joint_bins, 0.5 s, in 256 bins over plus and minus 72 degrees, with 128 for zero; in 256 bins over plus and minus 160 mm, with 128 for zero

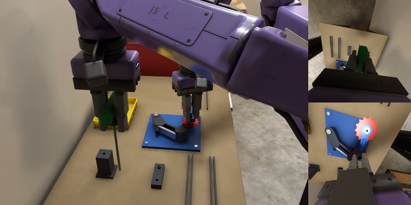R joints 163 -6 34 121 6 -48 127, 367 -47 85, 0 0 -100, -97 -24 0, 16. L joints 119 38 78 82 -25 -124 -13, 543 192 232, 0 0 -100, 98 -18 0, 21. Torso joints 692. Base. Camera 479 593 506, -2 -86 -51, -100 4 -3

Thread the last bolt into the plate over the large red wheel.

113 136 139 113 108 114 87 53 128 128 128 127 128 128 128 0 128 128 128 128
